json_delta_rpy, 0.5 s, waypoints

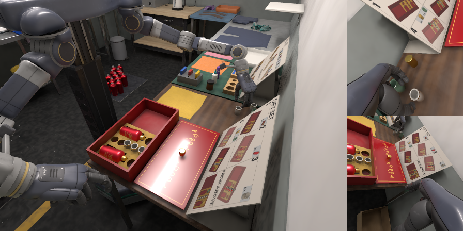R 425 -479 203, 0 0 -100, 65 76 0, 96, tips 15 -12 123, 23 106 124, 6 106 125, -10 40 66, -21 39 60. L 668 249 82, 0 0 -100, -76 65 0, 46, tips 15 -16 124, 23 -77 125, 7 -77 125, -10 -40 66, -21 -39 60. Base. Camera 715 -550 631, -35 66 -66, 88 47 0

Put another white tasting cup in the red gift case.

{"right": {"position": {"x": 0.3, "y": 0.0, "z": -0.2}, "thumb": {"thumb_x": -0.1, "thumb_y": 0.3, "thumb_z": 0.1}, "index": {"index_x": -0.1, "index_y": 0.1, "index_z": 0.0}, "ring": {"ring_x": -0.1, "ring_y": 0.3, "ring_z": 0.3}, "little": {"little_x": 0.2, "little_y": 0.1, "little_z": 0.1}}, "left": {"position": {"x": 0.8, "y": -2.0, "z": -39.4}, "rotation": {"roll": 0.1, "pitch": 0.0, "yaw": 0.5}, "grip": 0.39, "thumb": {"thumb_x": 0.0, "thumb_y": -4.5, "thumb_z": 0.0}, "index": {"index_x": 0.0, "index_y": 4.2, "index_z": 0.0}, "middle": {"middle_x": 0.0, "middle_y": 4.2, "middle_z": 0.0}, "ring": {"ring_x": 0.0, "ring_y": 0.0, "ring_z": 0.1}, "little": {"little_x": -0.4, "little_y": 0.0, "little_z": -0.7}}, "base": {"forward": -0.2, "left": 0.1, "turn_left": 0.0}}
